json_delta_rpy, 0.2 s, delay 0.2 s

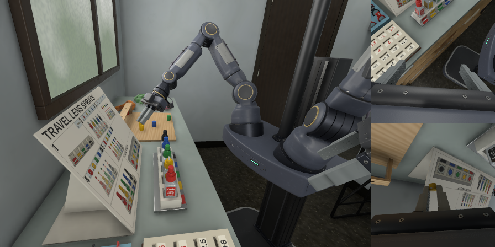R 552 -232 122, 65 32 -70, -44 90 0, 14. L 336 351 234, 27 -52 -81, -89 -46 0, 110. Base. Camera 678 508 410, -38 -85 -37, -92 39 6

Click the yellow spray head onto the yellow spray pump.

{"right": {"position": {"x": -5.4, "y": 58.6, "z": 13.6}, "rotation": {"roll": 0.0, "pitch": -0.3, "yaw": 10.3}, "grip": 0.06}, "left": {"position": {"x": -0.2, "y": 0.4, "z": -0.1}}}
